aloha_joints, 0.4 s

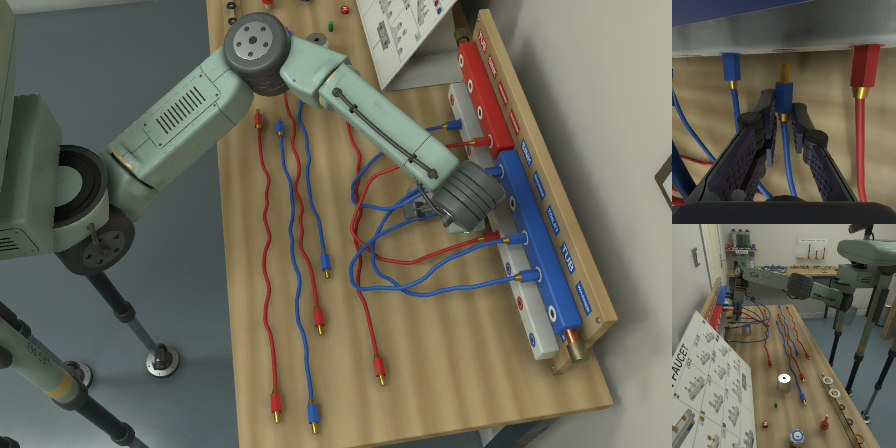R joints -35 112 93 92 -86 -101 -50, 803 -5 62, 21 44 -87, -1 -89 -45, 14. Torso joints 586. Base. Camera 516 -519 935, 8 51 -86, 99 -16 0
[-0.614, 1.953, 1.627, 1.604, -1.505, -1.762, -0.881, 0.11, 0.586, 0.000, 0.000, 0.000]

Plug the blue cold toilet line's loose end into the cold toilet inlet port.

[-0.588, 1.939, 1.640, 1.550, -1.486, -1.758, -0.872, 0.00, 0.586, 0.000, 0.000, 0.000]
